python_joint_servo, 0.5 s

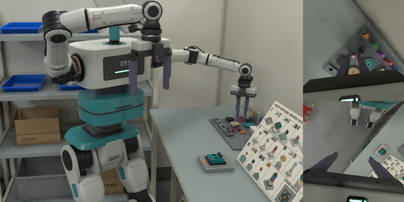R joints 133 22 -104 85 -51 98 -120, 431 -93 1166, 0 0 -100, 0 100 0, 128. L joints 113 109 -121 74 85 -80 -98, 218 713 822, 0 0 -100, 91 41 0, 29. Torso joints 352. Base. Camera 1350 -830 1514, -74 60 -31, 62 78 1
right.servo_j([2.317, 0.389, -1.814, 1.477, -0.897, 1.703, -2.094])
right.gripper.move(0.128)
left.servo_j([1.978, 1.895, -2.105, 1.293, 1.492, -1.397, -1.709])
left.gripper.move(0.029)
torso.move(0.352)
base.move(0.000, 0.000, 0.000)

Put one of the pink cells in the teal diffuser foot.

left.servo_j([1.977, 1.894, -2.112, 1.291, 1.495, -1.389, -1.710])
left.gripper.move(0.007)
